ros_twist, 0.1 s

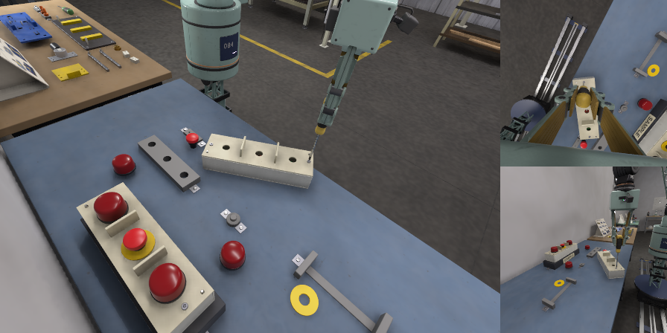R 896 -390 241, 0 0 -100, 34 -94 0, 30. Base. Camera 1085 -895 569, -43 53 -74, 72 69 8

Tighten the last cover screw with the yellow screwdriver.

twist: {linear: {x: 0.000, y: 0.000, z: 0.000}, angular: {x: -0.01, y: 0.00, z: 1.55}}
gripper: {position: 0.020}
cmd_vel: {linear: {x: 0.000, y: 0.000}, angular: {z: 0.00}}
